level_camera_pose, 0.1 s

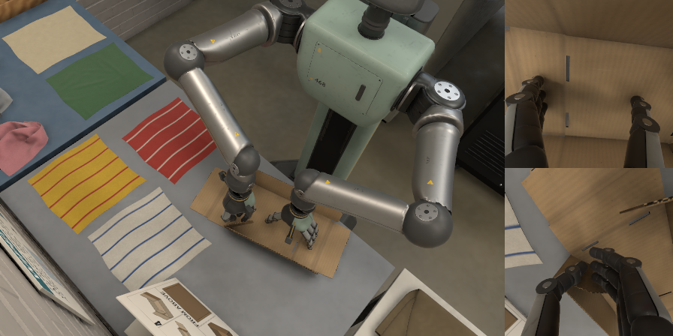R 48 1147 503, 0 100 0, 79 0 61, 3, tips 0 -11 145, 23 10 146, 0 9 146, -23 10 147. L 219 1185 476, 0 100 -1, -91 0 41, 126, tips 0 76 145, 23 -74 147, 0 -74 146, -23 -74 146. Base. Camera 1202, 7 86 50, 100 -8 0
R512787376500600500579500561003t500500500i500500500m500500500r500500500 L555796369500600499409500541126t500500500i500500500m500500500r500500500 B500500500

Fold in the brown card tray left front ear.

R513787374500600500584500554003m500501500r500500499 L555799369500600499409500541118t500495502i500503501m500504501r500505502
